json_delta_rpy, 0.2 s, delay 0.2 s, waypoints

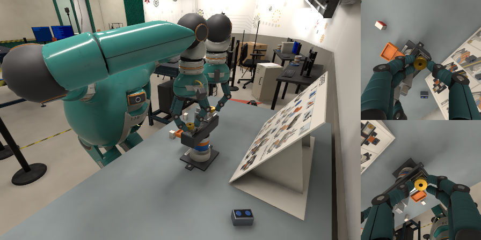R 483 -199 172, -1 0 -100, -71 -70 1, 22, tips 0 -20 145, 12 19 146, -12 18 146. L 509 -70 171, 1 0 -100, 90 44 1, 20, tips 0 19 145, 12 -18 147, -12 -18 147. Base. Camera 651 -602 433, -38 78 -50, 90 43 -2

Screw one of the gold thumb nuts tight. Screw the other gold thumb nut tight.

{"right": {"position": {"x": 0.1, "y": -1.0, "z": -1.0}, "rotation": {"roll": 0.3, "pitch": -0.4, "yaw": -33.4}, "grip": 0.03, "thumb": {"thumb_x": 0.0, "thumb_y": 9.7, "thumb_z": -2.8}, "index": {"index_x": 0.0, "index_y": -5.8, "index_z": -1.0}, "middle": {"middle_x": 0.0, "middle_y": -6.8, "middle_z": -1.9}}, "left": {"position": {"x": 0.6, "y": -0.7, "z": -0.2}, "rotation": {"roll": -0.3, "pitch": 0.2, "yaw": -33.9}, "grip": 0.02, "thumb": {"thumb_x": 0.0, "thumb_y": -10.2, "thumb_z": -4.1}, "index": {"index_x": 0.0, "index_y": 8.9, "index_z": -4.1}, "middle": {"middle_x": 0.0, "middle_y": 7.9, "middle_z": -3.3}}, "base": {"forward": 0.4, "left": -0.6, "turn_left": 0.0}}
